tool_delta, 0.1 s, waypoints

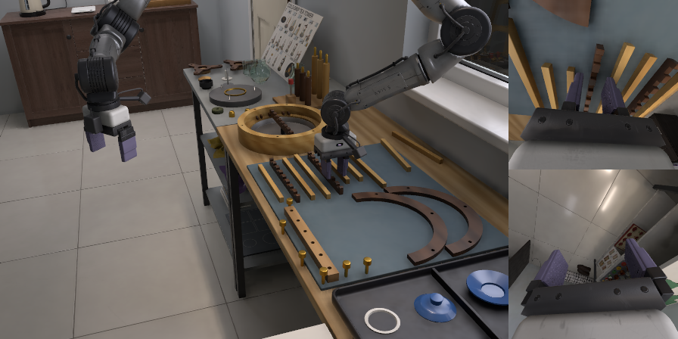R -341 471 1024, 0 100 0, 83 0 -56, 94. L 183 616 1152, 0 100 0, -96 0 -27, 32. Base. Camera 669, -2 46 89, 100 4 0

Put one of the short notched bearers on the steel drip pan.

R500500499 L499500521500500500500 B500500500
